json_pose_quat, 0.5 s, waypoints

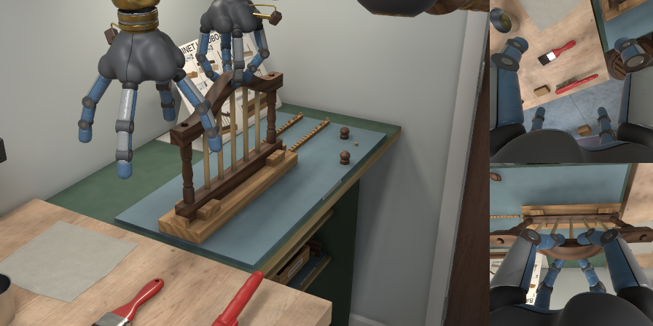R 702 -49 312, 1 1 -100, 92 40 1, 42, tips 0 -31 178, 31 -2 177, -3 30 178, -31 3 178. L 746 382 350, 0 0 -100, 0 -100 0, 195, tips 0 110 179, 110 0 179, 0 -110 179, -110 0 179. Base. Camera 399 1294 777, 18 -88 -44, -98 -20 -1
{"right": {"position": [0.702, -0.049, 0.312], "rotation": [0.001, 0.549, 0.836, 0.006], "gripper": 0.042, "thumb": [0.000, -0.031, 0.178], "index": [0.031, -0.002, 0.177], "middle": [-0.003, 0.030, 0.178], "ring": [-0.031, 0.003, 0.178]}, "left": {"position": [0.746, 0.382, 0.350], "rotation": [0.001, 1.000, 0.000, -0.001], "gripper": 0.195, "thumb": [0.000, 0.110, 0.179], "index": [0.110, 0.000, 0.179], "middle": [0.000, -0.110, 0.179], "ring": [-0.110, 0.000, 0.179]}, "base": [0.000, 0.000, 0.000]}

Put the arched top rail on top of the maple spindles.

{"right": {"position": [0.702, -0.049, 0.305], "gripper": 0.027, "thumb": [-0.001, -0.021, 0.173], "index": [0.022, 0.008, 0.173], "middle": [0.007, 0.019, 0.173], "ring": [-0.021, -0.008, 0.173]}, "left": {"rotation": [0.000, 1.000, 0.000, -0.001]}}
